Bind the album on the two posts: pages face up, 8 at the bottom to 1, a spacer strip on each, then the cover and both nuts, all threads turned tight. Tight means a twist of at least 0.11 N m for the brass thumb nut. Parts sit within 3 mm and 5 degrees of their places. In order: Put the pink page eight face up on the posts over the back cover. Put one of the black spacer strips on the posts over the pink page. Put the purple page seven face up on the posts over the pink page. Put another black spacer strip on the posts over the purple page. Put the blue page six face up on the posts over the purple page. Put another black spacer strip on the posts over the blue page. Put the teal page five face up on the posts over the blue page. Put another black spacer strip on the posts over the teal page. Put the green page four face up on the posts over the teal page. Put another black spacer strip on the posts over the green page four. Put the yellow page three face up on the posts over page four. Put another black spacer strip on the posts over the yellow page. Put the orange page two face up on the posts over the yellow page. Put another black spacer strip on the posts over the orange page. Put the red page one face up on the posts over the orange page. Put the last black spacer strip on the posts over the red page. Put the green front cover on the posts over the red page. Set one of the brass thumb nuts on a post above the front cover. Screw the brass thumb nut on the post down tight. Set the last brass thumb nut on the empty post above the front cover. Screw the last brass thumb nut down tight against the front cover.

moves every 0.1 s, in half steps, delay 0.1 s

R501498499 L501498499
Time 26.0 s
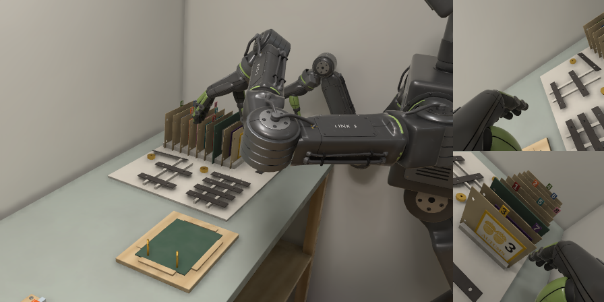C525 R559634601500600500407500537096t515488623i521606624m504606625r487607622l472604602e621647580 L510604514500600500593500464096t515512623i521394624m504394625r487393622l472396602e529577432

R497490500500500503500
R492476503502500507500
R483460506506500511500
R478448509508500515500
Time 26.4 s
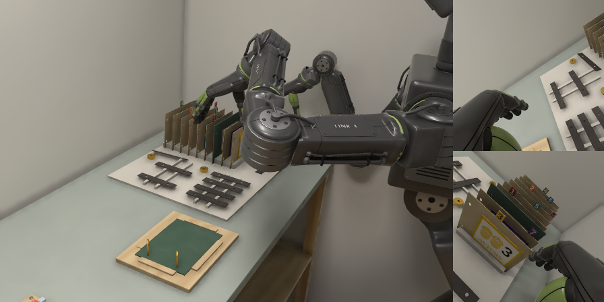C525 R556629602495600502407495537096t515488623i521606624m504606625r487607622l472604602e618646581 L510604514500600500593499464096t515512623i521394624m504394625r487393622l472396602e529577432

R478440509506500517500
R479440508506500517500
R483450506506500514500
R490466505505500510500
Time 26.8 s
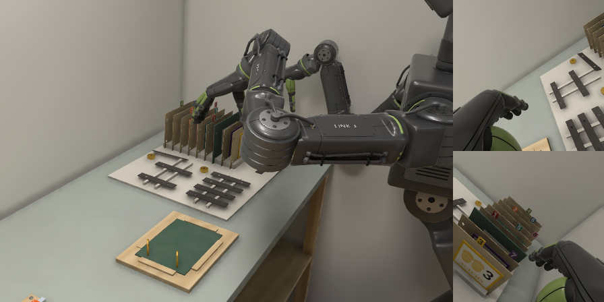C525 R551617604484598506408482536096t515488623i521606624m504606625r487607622l472604602e612641584 L510604514500600500593499464096t515512623i521394624m504394625r487393622l472396602e529577432

R496480502
R500492500500500503500
hold
hold
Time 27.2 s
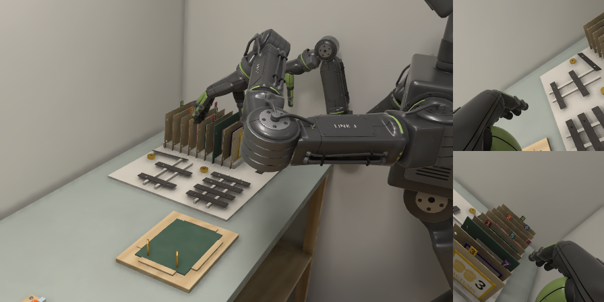C525 R550615605481598507409480536096t515488623i521606624m504606625r487607622l472604602e611640585 L510604514500600500593499464096t515512623i521394624m504394625r487393622l472396602e529577432

hold
hold
R503498497
R503496497
R504496498
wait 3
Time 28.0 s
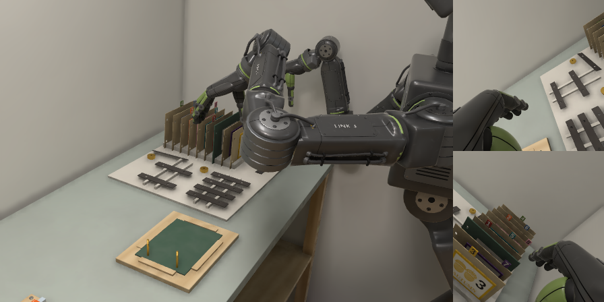C525 R550615605481598507409480536096t515488623i521606624m504606625r487607622l472604602e611640585 L510604514500600500593499464096t515512623i521394624m504394625r487393622l472396602e529577432

R501498499 B501502504
B503509515
B507518529
B510526543
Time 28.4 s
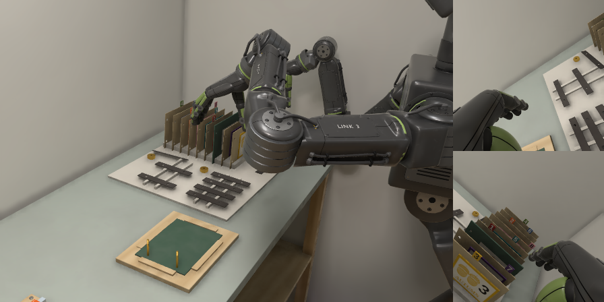C525 R544615599480598506407480532096t515488623i521606624m504606625r487607622l472604602e605640581 L508603507500600499595500468096t515512623i521394624m504394625r487393622l472396602e529577424

B512533555
B513539565
B514543570
B514544572
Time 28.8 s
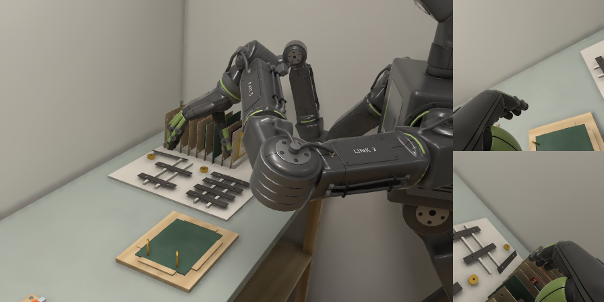C525 R515615565480598503403480514096t515488623i521606624m504606625r487607622l472604602e579640560 L496604468501600500599499486096t515512623i521394624m504394625r487393622l472396602e534577392

B514544572
B513542569
B513538563
B511532554
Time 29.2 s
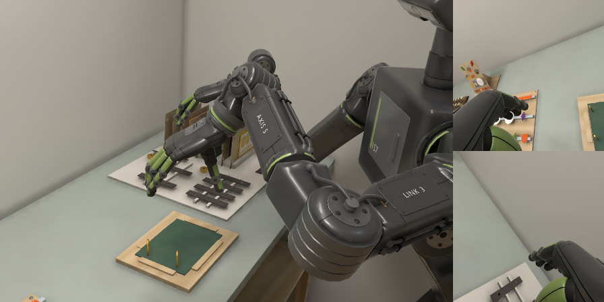C525 R492615523480598499402480494096t515488623i521606624m504606625r487607622l472604602e555640532 L494604425501600500600499507096t515512623i521394624m504394625r487393622l472396602e546577358

B509525543
B506517528
B503508514
hold
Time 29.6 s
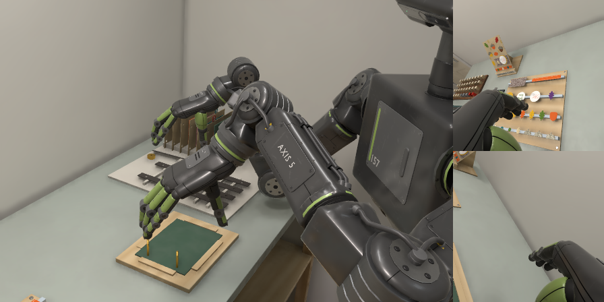C525 R484615503480598497403480484096t515488623i521606624m504606625r487607622l472604602e547640517 L496604405501600500599499516096t515512623i521394624m504394625r487393622l472396602e553577344

hold
hold
hold
hold
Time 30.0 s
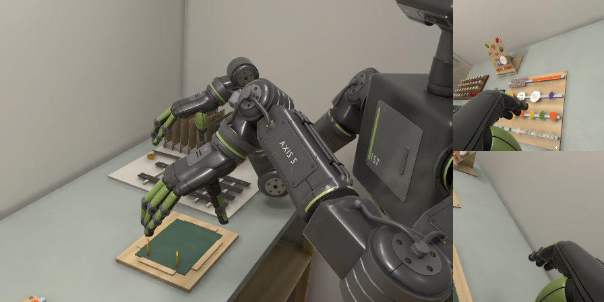C525 R484615505480598496403480485096t515488623i521606624m504606625r487607622l472604602e547640518 L496603407501600500599500516096t515512623i521394624m504394625r487393622l472396602e554577344

hold
hold
hold
hold
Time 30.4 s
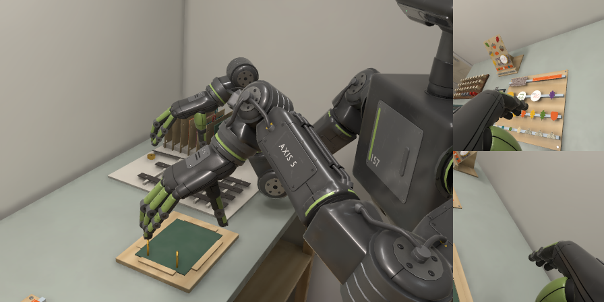C525 R484615504480598497403480484096t515488623i521606624m504606625r487607622l472604602e547640518 L496604406501600500599499516096t515512623i521394624m504394625r487393622l472396602e554577344

hold
Li501500500r500513502l500503502
Li502500500m501500500r500540494l502524507
Li502500500m502500500r502561468l506556494
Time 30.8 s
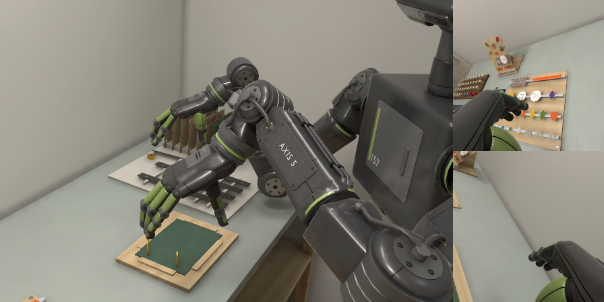C525 R484615504480598496403480485096t515488623i521606624m504606625r487607622l472604602e547640518 L496604406501600500599499516096t515512623i522395624m504394625r487411623l472403606e554577344

Lr503550450l507561465
Lr502524457l504537454
Lr501505479l501509465
Ll500500488
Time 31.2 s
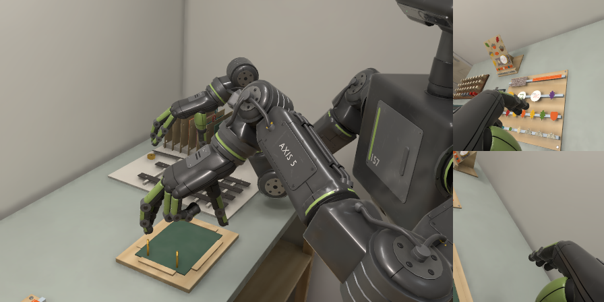C525 R484615504480598496403480485096t515488623i521606624m504606625r487607622l472604602e547640518 L496604406501600500599499516096t515512623i523394624m506394625r490460572l478462565e554577344

Lr500500495l501499495
Lr500499495
Ri501500500r500487501l500497502
Ri502500500m501500500r500460494l502476507
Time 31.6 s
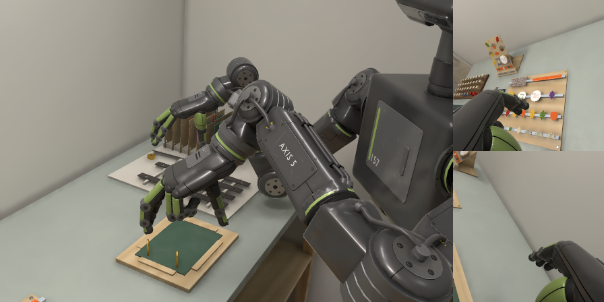C525 R484615504480598496403480485096t515488623i521606624m504606625r488604622l472604603e547640518 L496604406501600500599499516096t515512623i523394624m506394625r490460567l479461560e554577344

Ri502500500m502500500r502439468l506444494
Rm502500500r503450451l507439465
Rr502477453l504463454
Rr501496474l501491465
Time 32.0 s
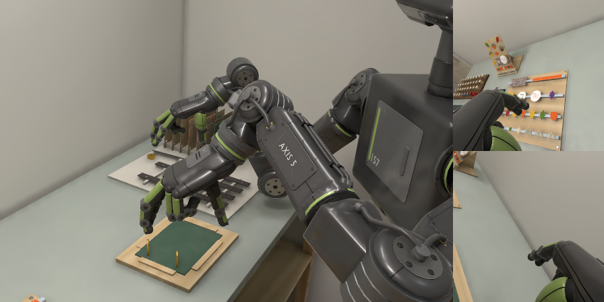C525 R484615504480598496403480485096t515488623i523606624m506606625r490540576l479537575e547640518 L496604406501600500599499516096t515512623i523394624m506394625r490460566l479461560e554577344

Rr500500491l500500488
Rl501500498
R500496500l501500498
R497492500501498501500l501500498
R492486500506496503500e489488517
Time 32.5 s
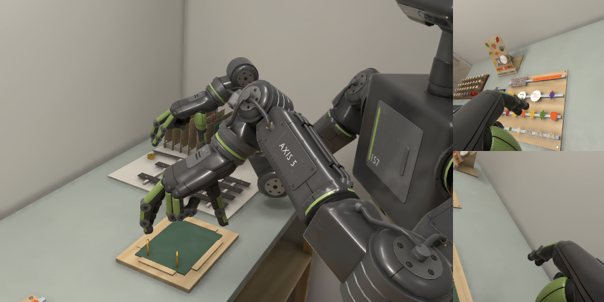C525 R484614504480598497403480484096t515488623i523606624m506606625r490540567l479538561e546640518 L496604406501600500599499516096t515512623i523394624m506394625r490460566l479461560e554577344

R484478499509494505500l500501499e484480529
R479472499511492505500e479472538
R473466502513492504500e473462546
R470462505514490505500e472454553
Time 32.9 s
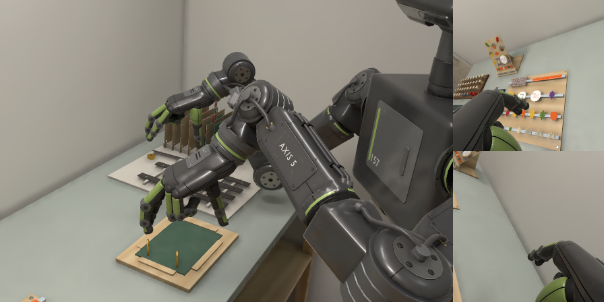C525 R480610504477597503405478478096t515488623i523606624m506606625r490540566l479539560e542634526 L496604406501600500599499516096t515512623i523394624m506394625r490460566l479461560e554577344

R469460512517492505500e474446560
R467460521519494504500e477436569
R467460532518496501500e483428574
R469462545518500498500e491422577
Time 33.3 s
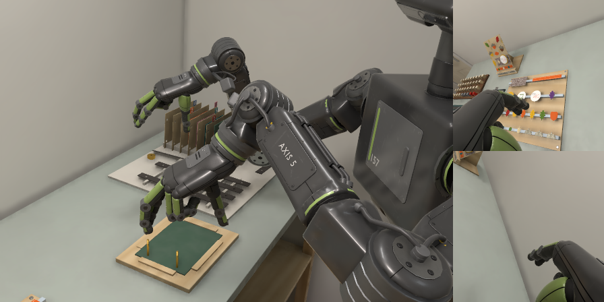C525 R472601508474596515407480470096t515488623i523606624m506606625r490540566l479539560e536620540 L496604406501600500599499516096t515512623i523394624m506394625r490460566l479461560e554577344

R472462562517506497500e501418578
R476464579513510495500e514412582
R482464598511516494500e527410583
R491466615507522493500e538412577
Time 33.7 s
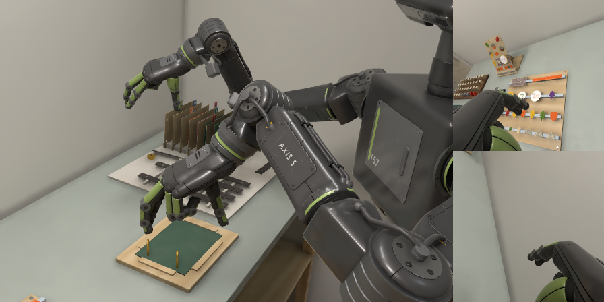C525 R466594524479594527404487473096t515488623i523606624m506606625r490540566l479539560e539601558 L496604406501600500599499516096t515512623i523394624m506394625r490460566l479461560e554577344

R503468629501526493500e548418569
R515468637497530494500e560428564
R528470646493534496500e568434559
R540474647489536498500e577448553
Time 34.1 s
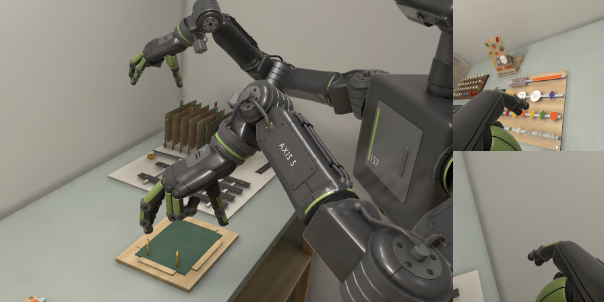C525 R467588553491595531400492494096t515488623i523606624m506606625r490540566l479539560e552584572 L496603406501600500599499516096t515512623i523394624m506394625r490460566l479461560e554577344

R552478647484538499500e578456545
R560484638482538502500e576468538
R565490627480536503500e573476527
R567498612482534502500
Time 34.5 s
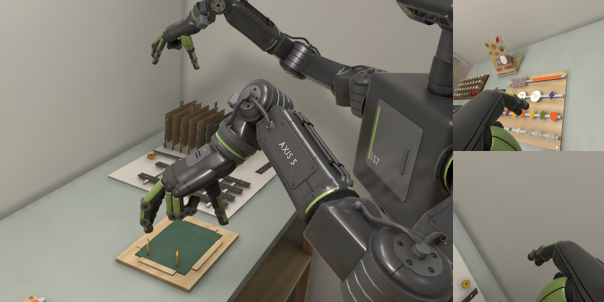C525 R479584584498598520403494523096t515488623i523606624m506606625r490540566l479539560e569577581 L496603406501600500599499516096t515512623i523394624m506394625r490460566l479461560e554577344

R567500598482530505500
R559502580485526505500e556492514
R553504563486520503500
R540502545489516503500e530502506
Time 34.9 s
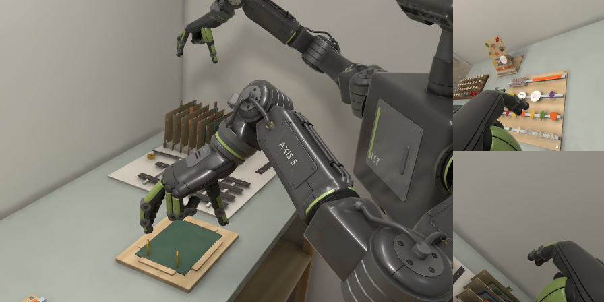C525 R492586604498600506410496544096t515488623i523606624m506606625r490540566l479539560e582574584 L496604406501600500599499516096t515512623i523394624m506394625r490460566l479461560e554577344

R528502529494510503500
R515500514499504501500
R507498501500502500500
Re492506500
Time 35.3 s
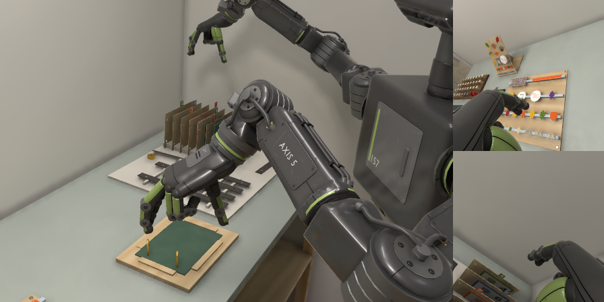C525 R497586610497600502413496550096t515488623i523606624m506606625r490540566l479539560e585574584 L496603406501600500599499516096t515512623i523394624m506394625r490460566l479461560e554577344

R503496497500500500500
hold
R501498499t500510501i500486501m500489500 L504498501500504500500t500490501i501514501m500511500
R500500497499500499500t500512501i500485501m500488500 L507496510500516497500t500488501i501515501m500512500
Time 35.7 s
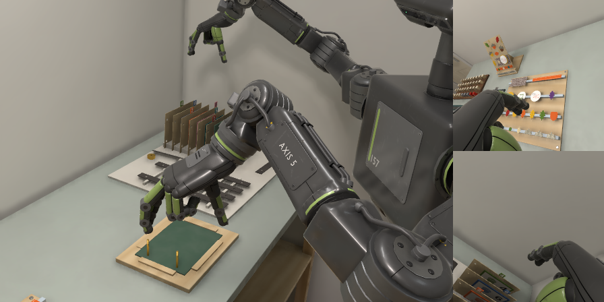C525 R497586610497600502413497550096t515488623i523605624m506606625r490540566l479539560e585575584 L496604406501600500599499516096t515512623i523395624m506394625r490460566l479461560e554577344

R499504499497500497500t500514501i501487500m500488500 L512492517500528492500t500486501i500513500m500512500
R497506497494502497500t500512500i501489500m500488500 L515490522501542490500t500488500i500511500m500512500
R496508496493502496500t500512500i500488500m500488500 L516486526501552490500t500487500i500512500m500512500
R494508497494502495500t500512500i500488500m500488500 L519484526503560491500t500488500i500512500m500512500
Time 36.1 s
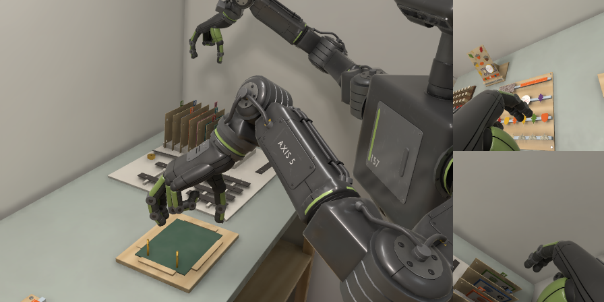C525 R496588610499600498414500551067t515505624i524586625m506589625r490540566l479539560e583575584 L498602410506600499599493491067t515495624i524414625m506411625r490460566l479461560e554578344

R493504499496500493500t500511500i500488500m500488500 L523482525506564497500t500489500i500512500m500512500
R494502497497500492500t500510500i500488500m500488500 L523482519507564501500t500490500i500512500m500512500
R496498499500500492500t500509500i500488500m500488500 L522482515510564504500t500491500i500512500m500512500
R497494500503498491500t500509500i500488500m500488500 L522480512512562508500t500491500m500512500
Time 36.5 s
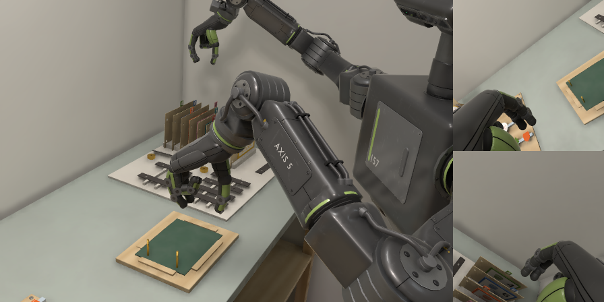C525 R494590610505600495414507551038t515519624i524570626m506573625r490540566l479539560e577576583 L502599416508600499584493446038t515481624i524430626m506427625r490460566l479461560e555580342

R499488501507496490500t500510500i500494500m500489500 L523482511513560515500t500490500i500506500m500507500
R501484501509494487500t500511500i500496500m500494500 L526484510515560519500t500491500i500504500m500505500
R507480504514494485500t500502499i500497499m500498499 L529490510516560523500t500497499i500504499m500503499e518528487
R513478507515492484500t501513496i499491498m500492497r500500498l500500498 L530498509517556529500t501486495i499509497m500510496r500500497l500500498
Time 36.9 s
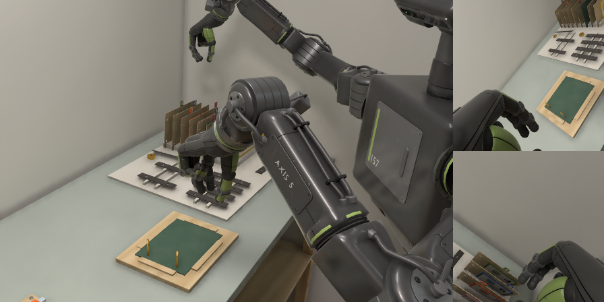C525 R494587611514599500413512548016t515530625i524561626m506562626r490540566l479539560e570576581 L507595419498600508551508414018t515470625i524438626m506436626r490460566l479461560e558586340

R520476511518490484500t500505499i499497499m500497499r500500499l500500499 L530506512517552538500t500495499i499503499m500502499r500500499l500500499
R527478515521490484500t501517495i499493498m500492497r500500498l500500498 L530520515517548543500t501485496i499506498m500506498r500500498l500500498
R532480516521490484500t503524490i498490496m499489495r500500497l501500497 L530528517514542549500t502478491i498510496m500508496r500500497l500500498
R534486516519490485500t499494502i501505501m500504502r500500501l501500501 L530538517510536553500t500503501i500497501m500499501r500500501l500500501
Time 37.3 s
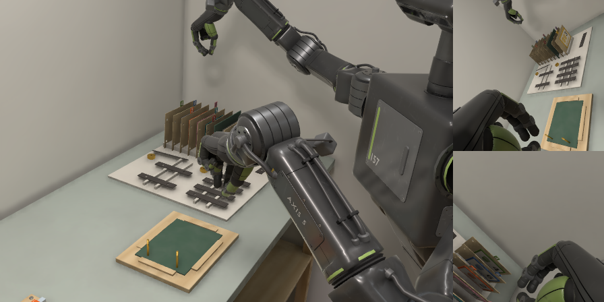C525 R498583614525596515412516544000t516543621i523554624m506555623r490540565l478539558e568575580 L512598423475594525511528405000t516458621i523445623m506443623r490460564l479461558e566597336

R539490517519490488500i501507502 L527544517508532556500t499513504i501493502m500493503
R542494517518492489500t499488504r500500502l500500502 L525546520505528559500r500500502
R540496516515492492500r500500501l500500501 L526546522501524564500r500500501
R537498513514492494500e536506509 L526542522497522565500i500499501
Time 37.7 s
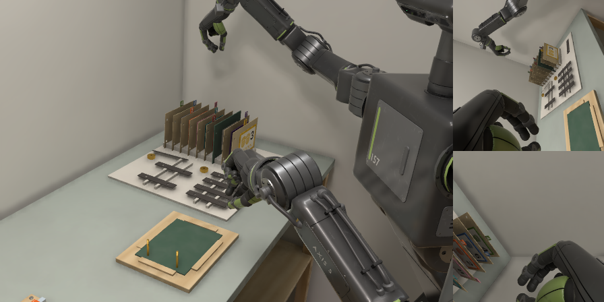C525 R507581619532590530411518541011t515534624i524560625m506560625r490540566l479539559e575575583 L516607428445575538476530408012t515466624i523440625m506439625r490460566l479461559e577609334

R534498510514492497500 L528538520495520564500e545536493
R531500507513494498500 L528536523492518564500e542528493
R527500503510494501500 L528532523488514565500e537526502
R523504499507494501500 L526532525484512564500
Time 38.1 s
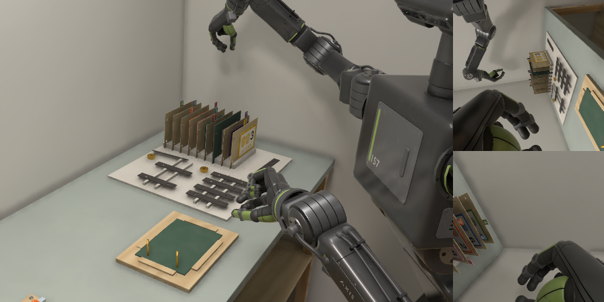C525 R513582622532586540409516538012t515533624i524560625m506560625r490540566l479539560e584575584 L521614434422544545454508412014t515468624i523439626m506438625r490460566l479461559e586616333

R517508497504494504500 L525530529479512563500
R510514493502494507500 L522528532477512560500
R505522489497496509500 L520532538471512558500
R498528485493498510500 L514538543465510552500
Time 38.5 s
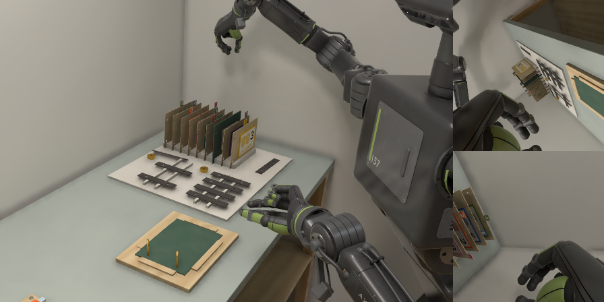C525 R516585621527586544407512534012t515533624i524560625m506561625r490540566l479539560e592574585 L526619441413512548451471418014t515468624i523439626m506438625r490460566l479461559e589623336

R488536481489502515500 L505546554461508545500
R478548480482504519500 L497554565455508540500
R471554478475508521500 L490558573446506534500e444556595
R462556479471510522500 L483554577443502529500e432548611
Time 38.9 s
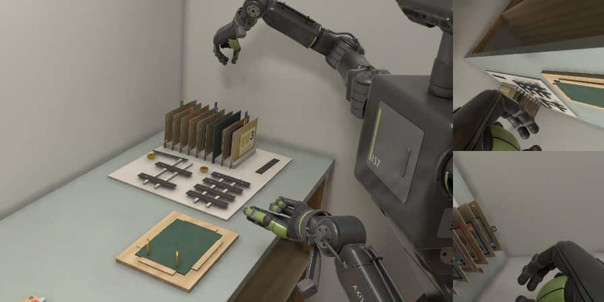C525 R512594617517592534406505535012t515533624i524560625m506561625r490540566l479539560e597574585 L526630454415498553462432437014t515468624i523439626m506438625r490460566l479461559e581635352

R460554479471512522500 L480544571444496525500e428532616
R461550480472514521500 L481530561446492523500e433518613
R466540484475514518500 L483512547453490521500e444506604
R471530487481512515500 L486498533464488521500
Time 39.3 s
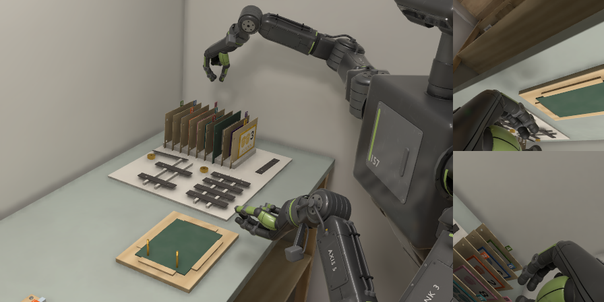C525 R503607613505599513410499543012t515533624i524560625m506561625r490540566l479539560e596575585 L522638470414503550479407470014t515468624i523439626m506438625r490460566l479461559e567640375

R478522488486510512500 L491492522471488519500
R485514489489508509500 L495490514481490515500
R493508493492504506500 L497492509488494510500
R498502496 L500494503
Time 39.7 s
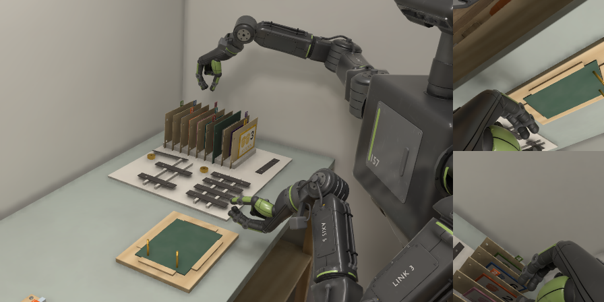C525 R498612610497600502413497550012t515533624i524560625m506561625r490540566l479539560e595576585 L519637474410500543494401488014t515468624i523439626m506438625r490460566l479461559e562639386

hold
hold
R501496499
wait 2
R500496497 L501498496
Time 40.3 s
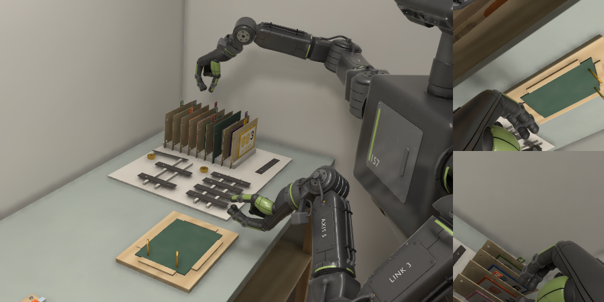C525 R497612610497600501413497550012t515533624i524560625m506561625r490540566l479539560e595576585 L519637475410500543495401489014t515468624i523439626m506438625r490460566l479461559e562639386

hold
hold
L501498499
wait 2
R503506497e497514500 L501508499e500510506
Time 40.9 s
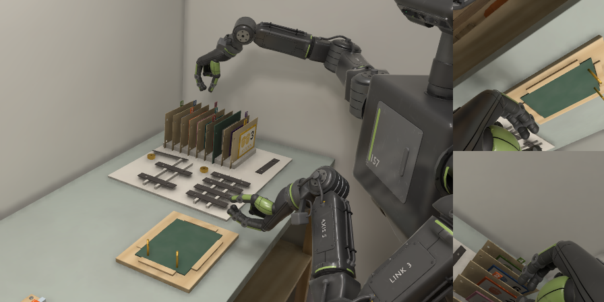C525 R497612610497600501413497550012t515533624i524560625m506561625r490540566l479539560e595576585 L519637474410500543495401489014t515468624i523439626m506438625r490460566l479461559e562639386

R503520497e497528500 L501522499e500526506
R501532499e497538500 L501532499e499536507
R501530499e497536500 L501530499e497534506
R503518497e497522500 L501518499e497522506
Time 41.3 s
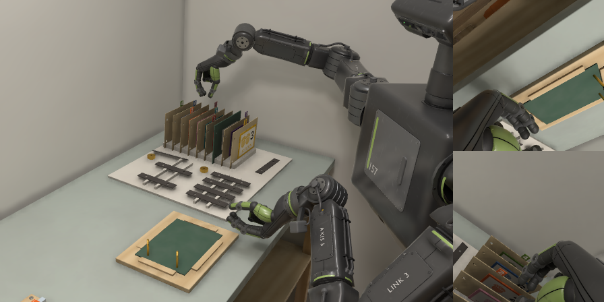C525 R497618610497600501413497550012t515533624i524560625m506561625r490540566l479539560e594583585 L519643474409500543495401489014t515468624i523439626m506438625r490460566l479461559e562646386

Le499506504
hold
hold
hold
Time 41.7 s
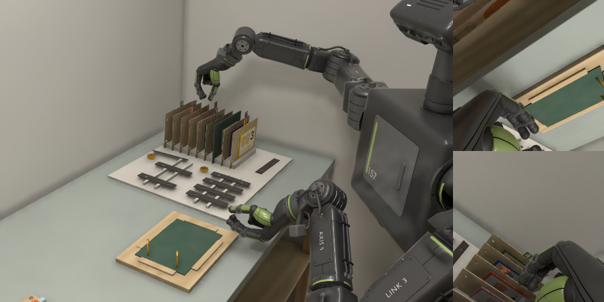C525 R497619610497600501413496550012t515533624i524560625m506561625r490540566l479539560e595583585 L519644474409500543495401489014t515468624i523439626m506438625r490460566l479461559e562646386

hold
R500516500506502508500t500503499i500498499m500498499
R497536497512502517500t501508498i499496499m500496499r500501498l500500498
R498550496511500518500t501503499i500498499m500498499r500500499l500500499
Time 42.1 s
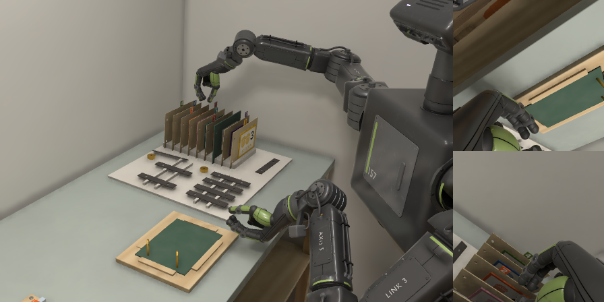C525 R497623610491599506414489550007t515536623i524558625m506559625r490540566l479539559e598583585 L519644474410500543495401489014t515468624i523439626m506438625r490460566l479461559e562647386

R500552497508498515500t501507498i499497499m500497499r500500498l500501498
R500544497505500510500t501511496i499495498m500495497r500500497l501500497
R501532496t499499502i500499501m500497501r500500501l500500501
R501518496t499496503i501500502
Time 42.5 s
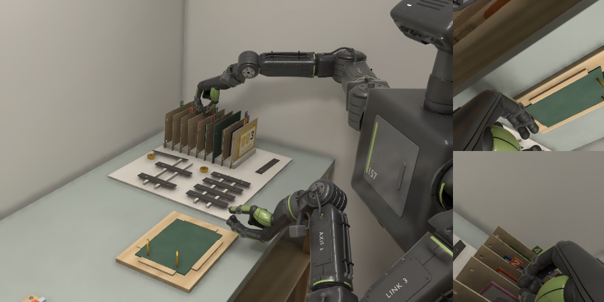C525 R496632610483598510415480549000t516544621i523555624m506555623r490540563l479539557e601582585 L519644474410500543495401489014t515468624i523439626m506438625r490460566l479461559e562646386

R503514497t500494502i500503501m500502501
Rt501506498i499497499m500496499r500501499l500500499
Rt501509497i499495498m500495498r500500497l501500497
R500496497t501509498
